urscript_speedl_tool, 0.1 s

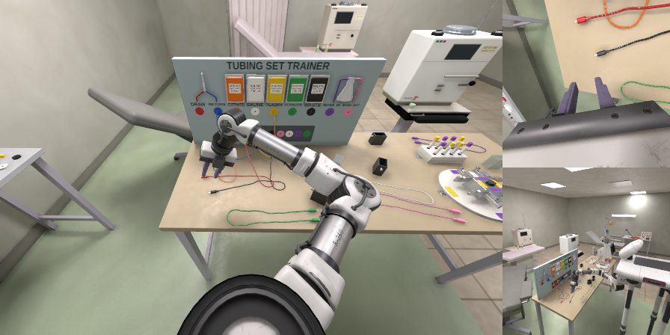R -145 475 445, -41 91 -2, 90 41 15, 32. Base. Head 0 45. Camera 626, 0 71 71, 100 0 0

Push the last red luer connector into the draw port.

speedl(in_tool([0.055, 0.015, 0.079, 0.20, 0.08, -1.18]), a=5)
rq_move(180)
set_base([0.000, 0.000, 0.00])
set_head([0.00, 0.00])
